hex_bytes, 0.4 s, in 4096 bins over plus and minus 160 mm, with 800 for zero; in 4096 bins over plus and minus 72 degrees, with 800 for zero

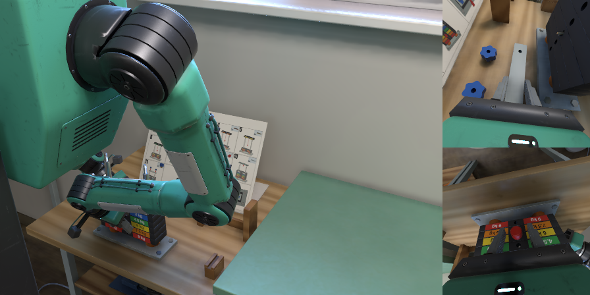R -294 836 1060, 24 86 45, -88 -1 48, 48. L -299 903 1231, 64 66 -38, -51 0 -86, 35. Base. Camera 920, -1 48 87, 100 1 0

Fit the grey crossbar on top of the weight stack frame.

7F27EB6087EF80D84C7D1800800800800800800FEE800800800
